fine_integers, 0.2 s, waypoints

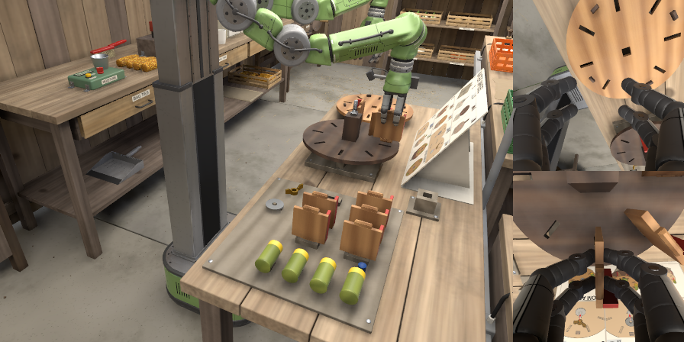R 577 26 961, 1 1 -100, 0 100 1, 1, tips 18 -7 146, 18 9 146, -18 9 146, -18 -8 146. L 401 443 1026, -5 -13 -99, 94 -35 0, 50, tips 18 33 147, 18 -33 147, -18 -33 147, -18 33 147. Base. Camera 680 -1100 1414, -37 77 -52, 90 44 1
57652,2608,96131,37,31356,135,92,1802,-749,14566,1842,943,14581,-1842,869,14582,-1842,-828,14563,40116,44314,102631,25093,17513,-1759,4954,1842,3300,14675,1842,-3255,14666,-1842,-3337,14679,-1842,3319,14696,0,0,0

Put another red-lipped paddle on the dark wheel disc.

57740,2428,95731,-276,31400,246,0,1803,-829,14626,1842,1029,14670,-1842,899,14623,-1842,-886,14623,40094,44294,102650,25034,17502,-1781,5021,1842,3314,14674,1842,-3161,14654,-1842,-3345,14665,-1842,3273,14671,46,-40,5
